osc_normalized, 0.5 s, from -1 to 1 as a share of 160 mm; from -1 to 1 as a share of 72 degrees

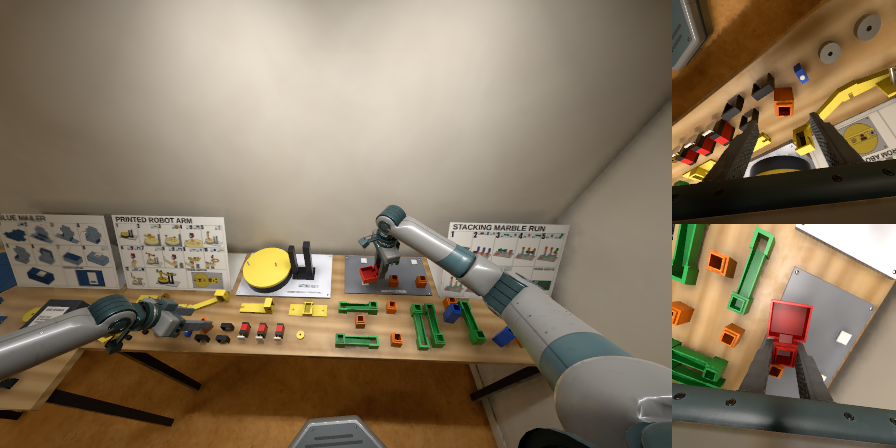R 611 -196 111, 0 0 -100, 98 18 0, 31. L 486 427 81, 36 -23 -91, 54 84 0, 77. Base. Camera 138 -4 813, 72 -5 -69, -6 -100 0

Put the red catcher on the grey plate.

[0.048, 0.122, -0.198, 0.003, -0.002, -0.101, 0.67, 0.000, 0.000, 0.000, 0.000, 0.000, 0.000, -0.21, 0.000, 0.000, 0.000]
